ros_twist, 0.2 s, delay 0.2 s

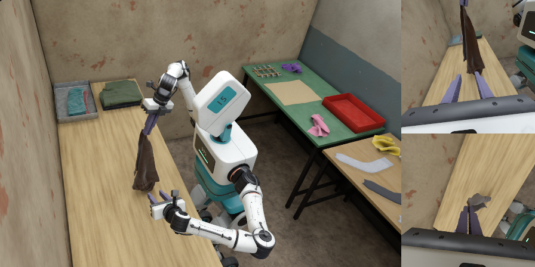R 402 -94 1239, 34 -2 -94, -92 -21 -33, 5. L 437 125 1071, 4 -88 -47, -100 0 -8, 41. Base. Camera 717 876 2134, -39 -64 -66, -89 43 11

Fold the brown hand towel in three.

right_twist: {linear: {x: 0.000, y: 0.000, z: 0.000}, angular: {x: 0.00, y: 0.00, z: 0.00}}
right_gripper: {position: 0.006}
left_twist: {linear: {x: 0.063, y: -0.086, z: -0.035}, angular: {x: -0.11, y: 0.08, z: -0.21}}
left_gripper: {position: 0.038}
cmd_vel: {linear: {x: 0.000, y: 0.000}, angular: {z: 0.00}}
